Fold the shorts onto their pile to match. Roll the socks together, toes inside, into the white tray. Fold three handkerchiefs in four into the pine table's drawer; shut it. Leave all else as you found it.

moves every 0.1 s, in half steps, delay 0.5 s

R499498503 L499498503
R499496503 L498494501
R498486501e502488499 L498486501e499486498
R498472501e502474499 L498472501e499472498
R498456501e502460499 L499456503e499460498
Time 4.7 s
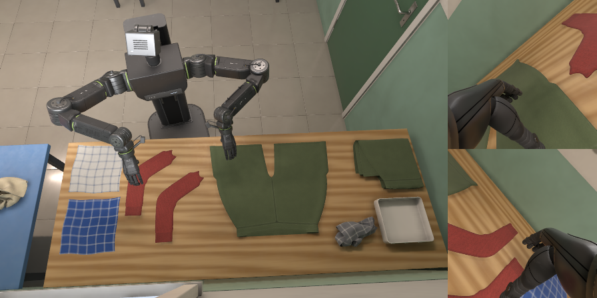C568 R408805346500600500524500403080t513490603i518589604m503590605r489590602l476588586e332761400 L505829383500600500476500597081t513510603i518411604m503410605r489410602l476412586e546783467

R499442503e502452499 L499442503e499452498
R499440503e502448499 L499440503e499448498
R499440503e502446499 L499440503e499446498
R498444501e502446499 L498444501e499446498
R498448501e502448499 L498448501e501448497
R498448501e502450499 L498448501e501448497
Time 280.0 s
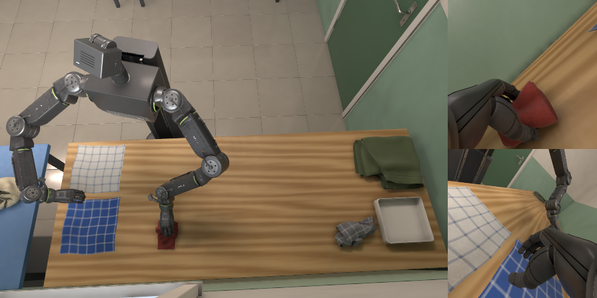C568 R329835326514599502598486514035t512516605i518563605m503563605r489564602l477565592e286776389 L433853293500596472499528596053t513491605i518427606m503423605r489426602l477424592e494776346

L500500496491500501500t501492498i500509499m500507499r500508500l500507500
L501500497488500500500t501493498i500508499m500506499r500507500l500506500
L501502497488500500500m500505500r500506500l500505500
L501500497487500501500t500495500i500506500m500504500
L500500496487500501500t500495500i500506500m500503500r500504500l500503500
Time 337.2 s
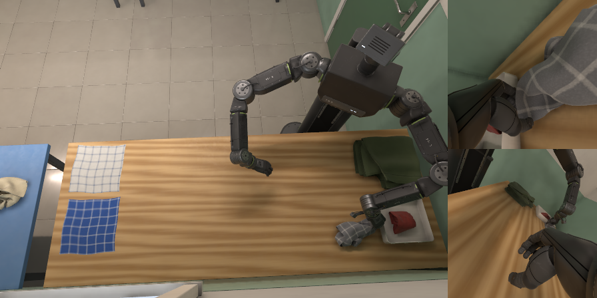C568 R551835360514599498598486487035t512516605i518563605m503563605r489564602l477565592e526776432 L679851300520595526443490581016t513473603i518445605m503444605r490444602l477443591e712758330

L499498503t500494498i500504499m500502499r500506500
Lt500499500i500499500m500500501r500503500l500502500
Lt500495499i500502500m500501500r500501500l501500500
Lt501492497i500504499m500503499r500501500l500501500
Lt501488495i500507498m500504498r500502500l500502500
Lt501490496m500504499l500503500
hold
Lr500501500
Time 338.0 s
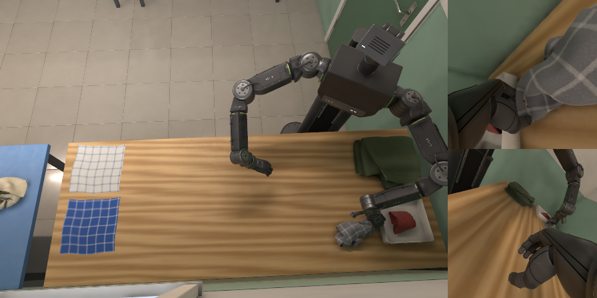C568 R551835360514599498598486487035t512516605i518563605m503563605r489564602l477565592e526776432 L679851300520595526443490581009t513469603i518449605m503447605r490451602l477449591e711758330

Li499504499
Lr500501500l500501500
Lt501495499m500501500r500501500
Li500505499r500501500
hold
Lt501495498i500506498m500502499r500502500l500501500
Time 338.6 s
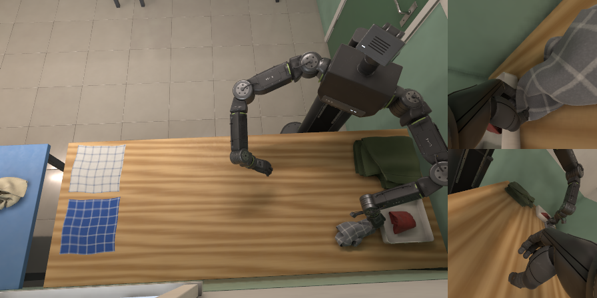C568 R551835360514599498598486487035t512516605i518563605m503563605r489564602l477565592e526776432 L679851300520595526443490581000t513461601i518452604m503452604r490453602l477451591e711758330

Lt501494498l500502500
Li499506498
hold
L499496503500502500500
L498488504498504501500i500507498
L495478503498508504500m500502500
L495470503497512507500
L492464502495514508500r500501500
L492458502495514508500t501493497i499507497m500502499l500501500
L490454504495516508500
L487448506496524509500e528470511
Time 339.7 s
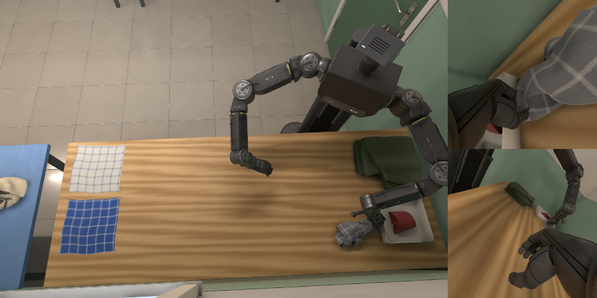C568 R551835360514599498598486487035t512516605i518563605m503563605r489564602l477565592e526776432 L678850300520595525444490582000t513460602i518452605m503453604r490456602l477454591e712757330

L481442507495530510500
L475432509493536511500
L467422511494538513500
L462414514494538513500
L456410516494538513500e528464518
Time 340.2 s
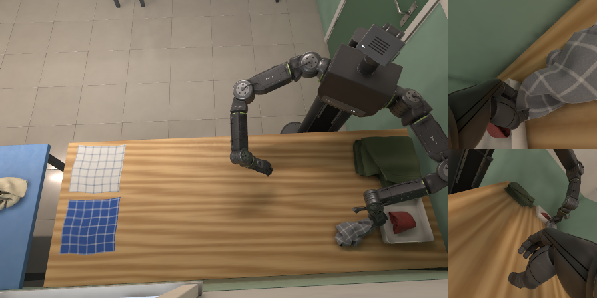C568 R551835360514599498598486487035t512516605i518563605m503563605r489564602l477565592e526776432 L677843300517596521452490587000t513460602i518452605m503453604r490456602l477455591e717754332

L452408518495536510500
L450408519495534510500
L450412519495532510500
L449418517496530509500
L447422516497528507500
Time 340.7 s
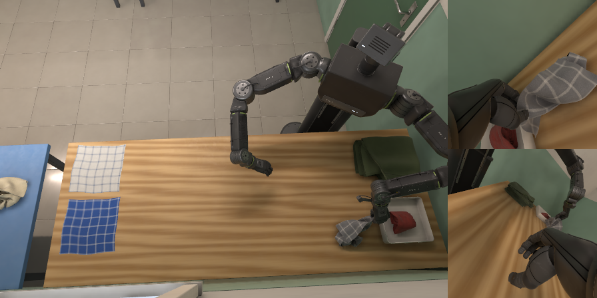C568 R551835360514599498598486487035t512516605i518563605m503563605r489564602l477565592e526775432 L671828301513598512476491597000t512460602i518452605m503453604r490456602l477455591e725747335

L443424519497524507500
L437424520497522507500e475464494
L434424522499520506500e467458492
L432424523499520506500e458452493
L430426524499520506500e454442498
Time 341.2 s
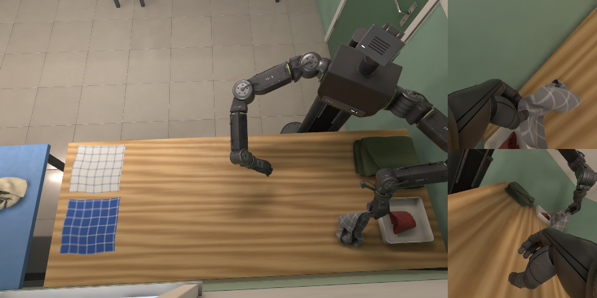C568 R551835360514599498598486487035t512516605i518563605m503563605r489564602l477565592e526776432 L660810304508600505502495600000t512460602i518452605m503453604r490456602l477455591e729741339

L430428524499520506500e453442501
L432430523498520504500
L434434522498518504500
L440440521498516504500
L445446517499514506500
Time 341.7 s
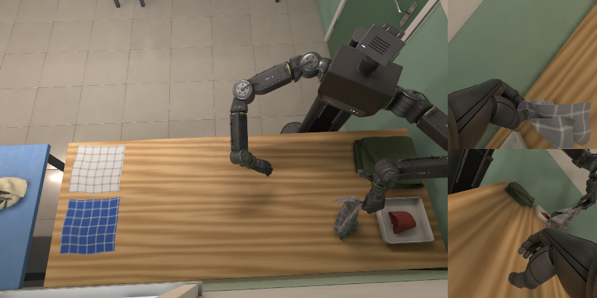C568 R551835360514599498598486487035t512516605i518563605m503563605r489564602l477565592e526775432 L646794308505600503518497598000t512460602i518452605m503453604r490456602l477455591e723733338

L451454516500512504500e467470504
L462462514499510503500e469464510
L472472512499508503500e477466512
L485482507e486478508
hold
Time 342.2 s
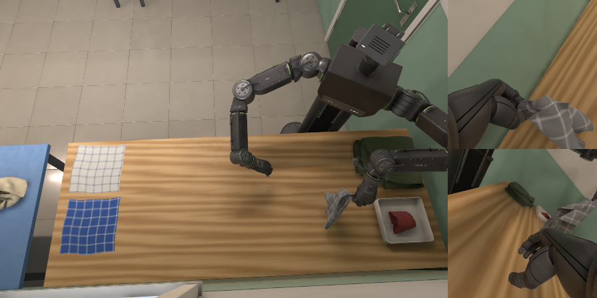C568 R550835360514599498598486487035t512516605i518563605m503563605r489564602l477565592e526776432 L632780312502600501532499595000t512460601i518453605m503453604r490456602l477455591e714723337

hold
hold
hold
hold
L504498502
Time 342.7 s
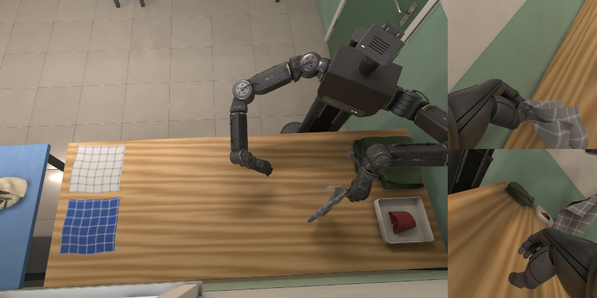C568 R550835360514599498598486487035t512516605i518563605m503563605r489564602l477565592e526776432 L623772315500600500538500592000t512460601i518453605m503453604r490456602l477455591e708717339

hold
hold
hold
hold
hold
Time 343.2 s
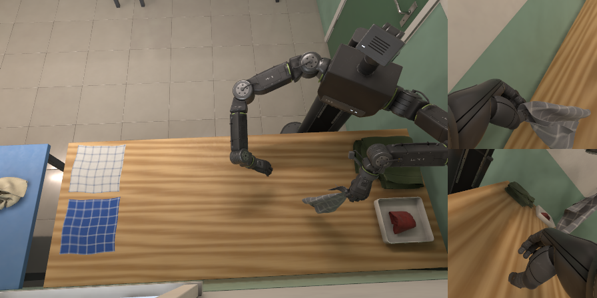C568 R550835360514599498598486487035t512516605i518563605m503563605r489564602l477565592e526776432 L623772314500600500538500592000t512460601i518453605m503453604r490456602l477455591e708716339

hold
hold
hold
hold
hold
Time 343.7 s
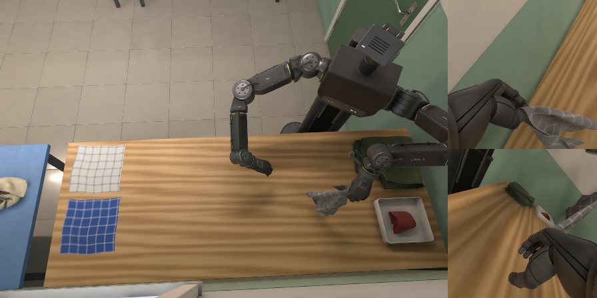C568 R550835360514599498598486487035t512516605i518563605m503563605r489564602l477565592e526776432 L623772315500600500538500592000t512460601i518453605m503453604r490456602l477455591e709716339

hold
hold
hold
hold
hold
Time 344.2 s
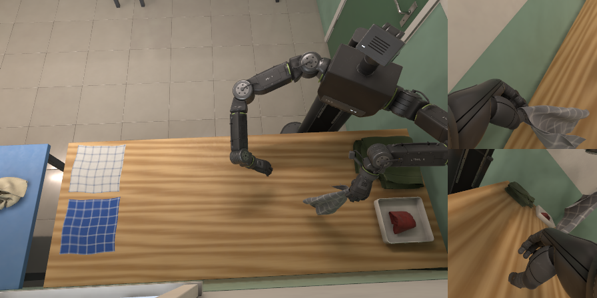C568 R550835360514599498598486487035t512516605i518563605m503563605r489564602l477565592e526776432 L624772315500600500538500592000t512460601i518453605m503453604r490456602l477455591e709716339

hold
hold
hold
hold
hold
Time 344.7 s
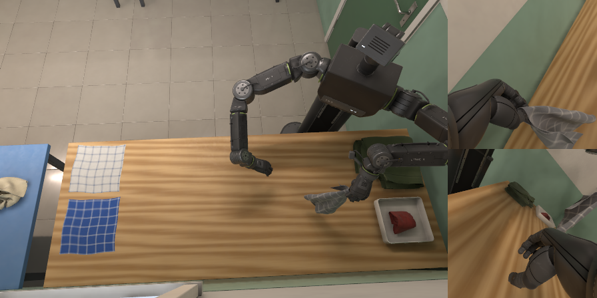C568 R550835360514599498598486487035t512516605i518563605m503563605r489564602l477565592e526776432 L623772315500600500538500592000t512460601i518453605m503453604r490456602l477455591e709716339

hold
hold
hold
hold
hold
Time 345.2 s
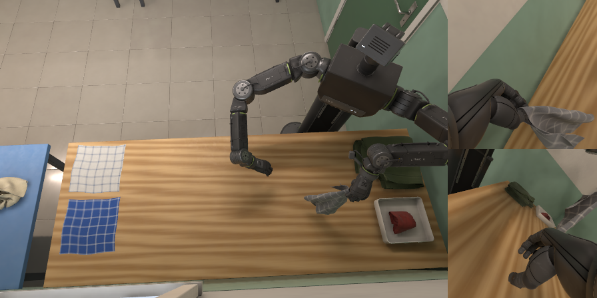C568 R550835360514599498598486487035t512516605i518563605m503563605r489564602l477565592e526776432 L623772315500600500538500592000t512460601i518453605m503453604r490456602l477455591e709716339

hold
hold
hold
hold
hold
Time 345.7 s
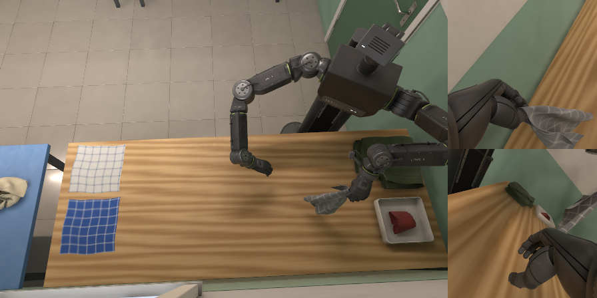C568 R550835360514599498598486487035t512516605i518563605m503563605r489564602l477565592e526776432 L623772315500600500538500592000t512460601i518453605m503453604r490456602l477455591e709716339

hold
hold
hold
hold
hold
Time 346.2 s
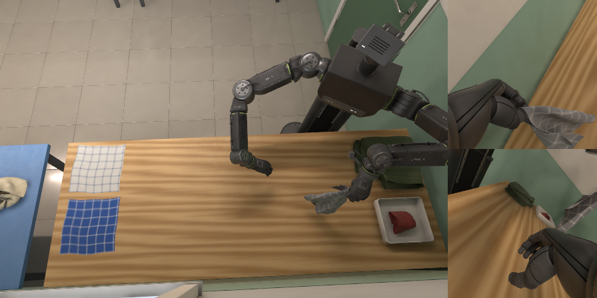C568 R550835360514599498598486487035t512516605i518563605m503563605r489564602l477565592e526776432 L623772315500600500538500592000t512460601i518453605m503453604r490456602l477455591e709716339

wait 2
B500496502
B499490504
B498484507
B498478509
B498472511
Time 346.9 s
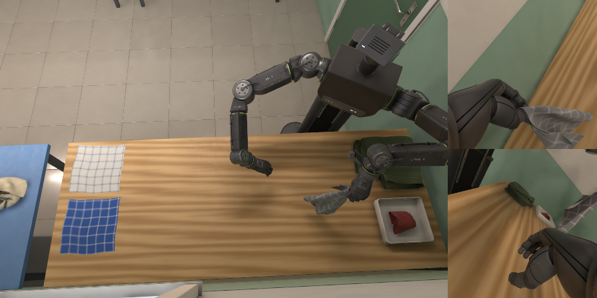C568 R550835360514599498598486487035t512516605i518563605m503563605r489564602l477565592e526776432 L623772315500600500538500592000t512460601i518453605m503453604r490456602l477455591e709716339

B497467513
B497463516
B497458518
B497453520
B496449521
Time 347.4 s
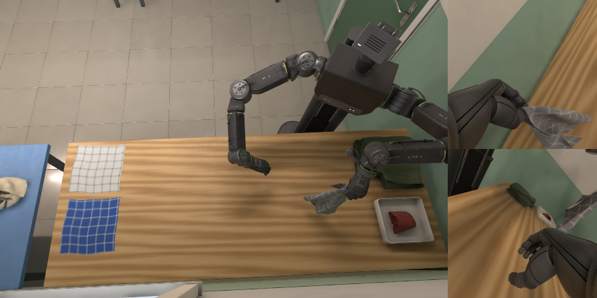C568 R547835362514599499598486489035t512516605i518563605m503563605r489564602l477565592e521776433 L621772317500600500537500593000t512460601i518453605m503453604r490456602l477455591e705716344

B496445523
B496442524
B496439526
B495436527
B495433528
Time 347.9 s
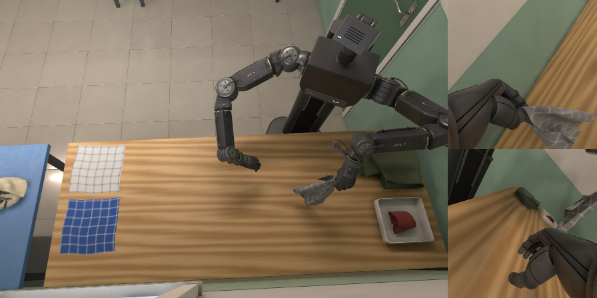C568 R533835367514599499599486495035t512516605i518563605m503563605r489564602l477565592e500776437 L610772327500600500530500595000t512460602i518453605m503453604r490456602l477455591e690716362

B495431528
B495430529
B495429530
B496428530
B496428530
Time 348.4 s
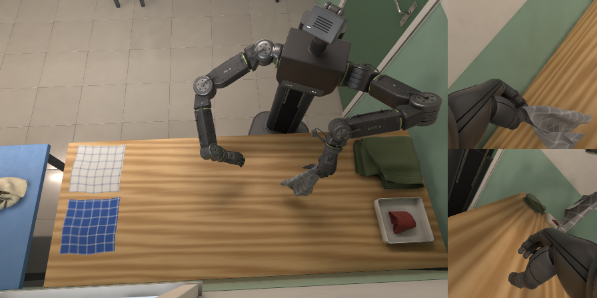C568 R513835372514599501599486505035t512516605i518563605m503563605r489564602l477565592e473776439 L593772340500600500521500598000t512460602i518452605m503453604r490456602l477455591e669716382

B495428530
B495429530
B495431529
B495433528
B495435527
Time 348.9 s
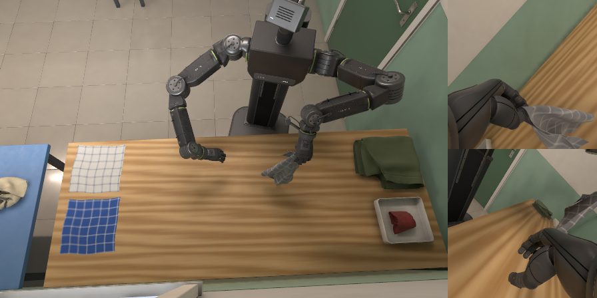C568 R488835377514599502598486515035t512516605i518563605m503563605r489564602l477565592e442776438 L572772354500600500510500599000t512460602i518452605m503453604r490456602l477455591e643716403

B496437526
B496440525
B496443524
B496447522
B497452520
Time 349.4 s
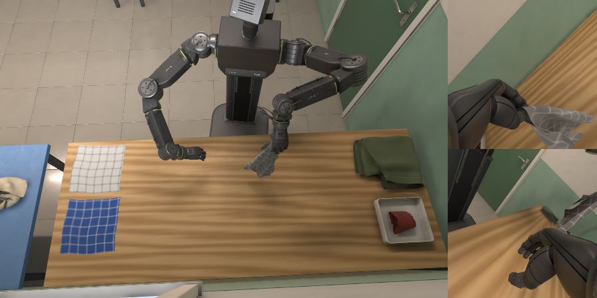C568 R465835378513599504596486526035t512516605i518563605m503563605r489564602l477565592e412776434 L550772364500600500500500600000t512460602i518452605m503453604r490456602l477455591e616716421

B497457518
L506500501 B497461517
B497466515
B497471512
B498476509
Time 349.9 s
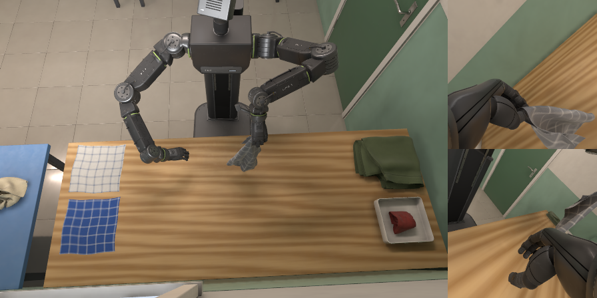C568 R446835377513599505593486534035t512516605i518563605m503563605r489564602l477565592e392776430 L532772370500600500492500600000t512460602i518452605m503453604r490456602l477455591e597716431

B499482507
B499488505
B499493503
hold
hold
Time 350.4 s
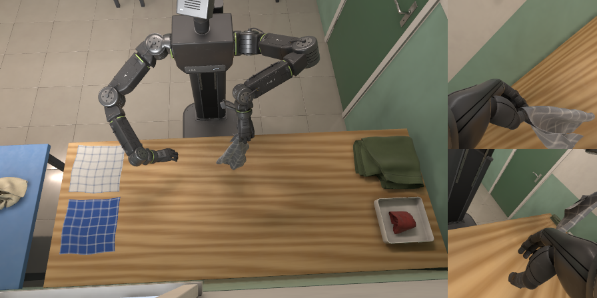C568 R433835376513599506591486539035t512516605i518563605m503563605r489564602l477565592e374776425 L519772374500600500485500599000t512460602i518452605m503453604r490456602l477455591e579716439

hold
hold
hold
hold
hold
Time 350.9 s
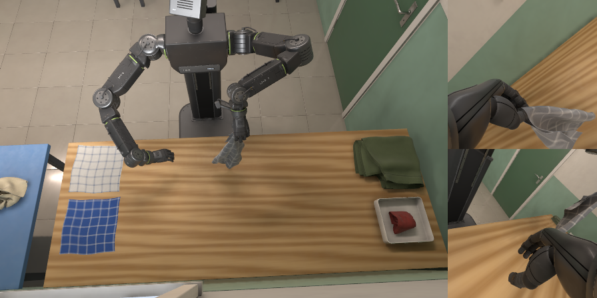C568 R430835375513599506590486540035t512516605i518563605m503563605r489564602l477565592e372776424 L516772375500600500484500599000t512460602i518452605m503453604r490456602l477455591e576716441

hold
hold
hold
hold
hold
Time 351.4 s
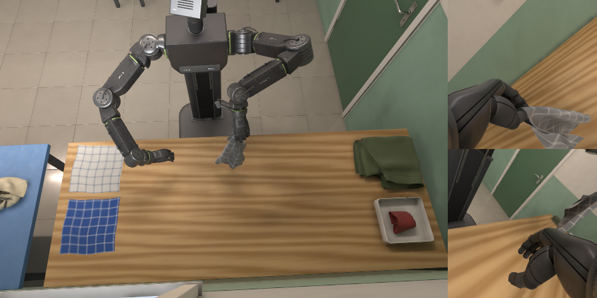C568 R430835375513599506590486540035t512516605i518563605m503563605r489564602l477565592e372776424 L516772375500600500484500599000t512460602i518452605m503453604r490456602l477455591e576716441

hold
hold
hold
hold
hold
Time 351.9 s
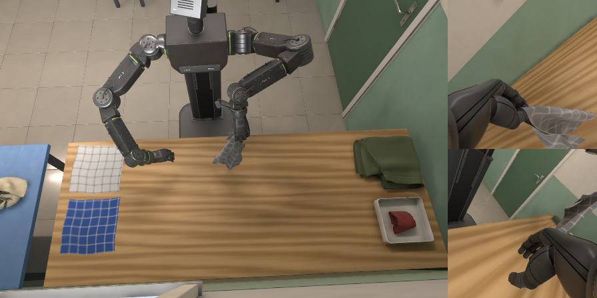C568 R430835375513599506590486540035t512516605i518563605m503563605r489564602l477565592e372776424 L516772375500600500484500599000t512460602i518452605m503453604r490456602l477455591e576716441

hold
hold
hold
hold
hold
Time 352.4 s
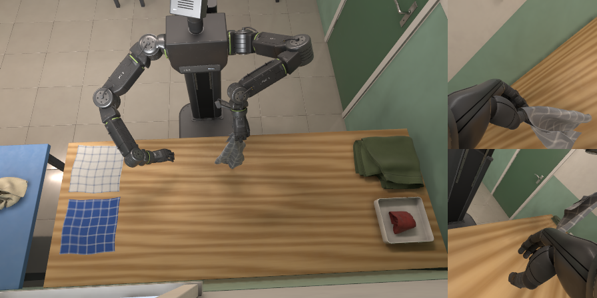C568 R430835375513599506590486540035t512516605i518563605m503563605r489564602l477565592e372776424 L516772375500600500484500599000t512460602i518452605m503453604r490456602l477455591e576716441

hold
hold
hold
hold
hold
